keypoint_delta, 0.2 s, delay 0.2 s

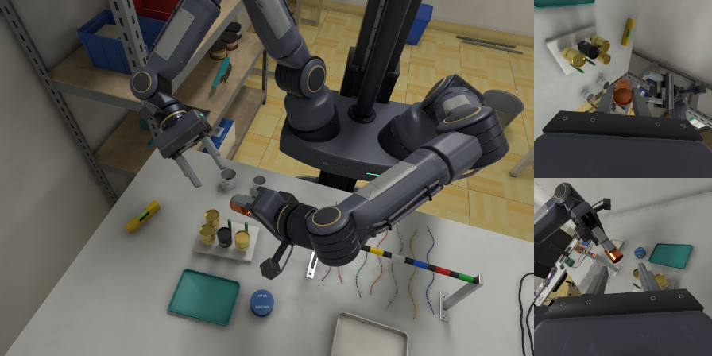R -102 548 442, 57 42 -71, -79 50 -35, 54. L -23 566 374, -62 53 58, -57 -81 14, 32. Camera 775, 3 78 62, 100 -4 0

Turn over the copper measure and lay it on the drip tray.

R500532462513438505527436479 L519516467485441500460433522
